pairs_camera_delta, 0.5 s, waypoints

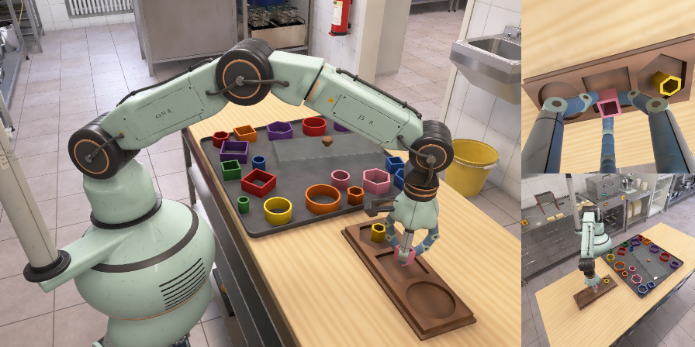R 302 161 894, 1 83 56, 43 -51 75, 31, tips 0 -24 146, 20 11 146, -20 11 146. Base. Camera 705, -1 -83 -56

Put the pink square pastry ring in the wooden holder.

position x=-1 y=+10 z=+8 rotation rx=-0.1 ry=+0.5 rz=+0.2 grip=-15 thumb thumb_x=+0 thumb_y=+7 thumb_z=-3 index index_x=-8 index_y=-6 index_z=-4 middle middle_x=+8 middle_y=-6 middle_z=-4 | base forward=+0 left=+1 turn_left=-0.1
